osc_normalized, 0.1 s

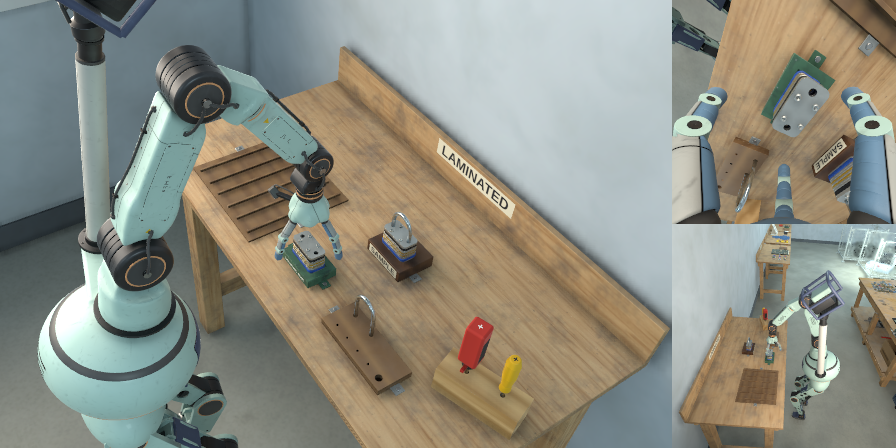R 350 72 103, 0 0 -100, 97 24 0, 140, tips 0 -77 148, 68 39 148, -67 39 148. Base. Camera -16 -995 1317, 26 65 -71, 94 -33 5

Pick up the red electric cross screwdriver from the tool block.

[0.000, 0.000, 0.000, 0.000, 0.000, 0.000, -1.00, 0.000, 0.000, 0.000, 0.000, 0.000, 0.000, 0.000, 0.000, 0.000, 0.000, 0.000, 0.000]
